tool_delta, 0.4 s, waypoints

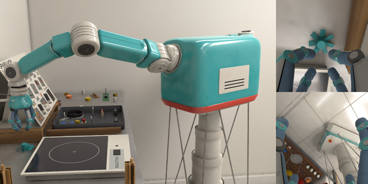R 354 369 1829, 0 100 -1, 23 -1 -97, 126, tips 0 -73 123, 72 0 123, 0 72 123, -72 0 123. L -439 401 1095, 2 100 0, -79 1 61, 33, tips 0 23 123, 23 0 123, 0 -24 123, -23 0 123. Base. Camera 1296, 0 24 97, 100 0 0

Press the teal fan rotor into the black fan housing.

R499500499 L502503502500500500499i501500500r500500500 B499500501
